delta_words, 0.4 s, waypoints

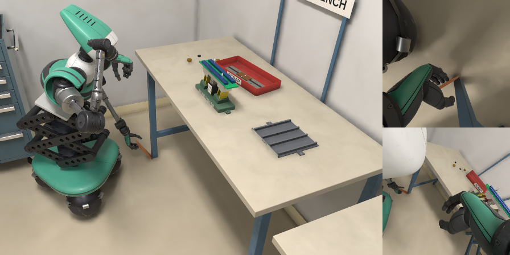R -304 788 1499, 1 100 0, 64 -1 77, 25, tips 15 27 125, 24 66 126, 6 66 126, -10 40 66, -21 39 60. L -342 1586 2023, 81 50 31, 46 -87 19, 44, tips 15 -17 124, 21 -75 126, 4 -78 125, -12 -80 122, -27 -81 109. Base. Camera 1750, 1 58 81, 100 -2 0

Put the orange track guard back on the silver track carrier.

R right 0 cw 1 open 1t500499500i500499500m500499500r500500500l500500500 L left 3 down 8 near 2 tipnear 1 tipleft 3 close 21t500492500i500510500m500513500r500514499l500512500 B500500500
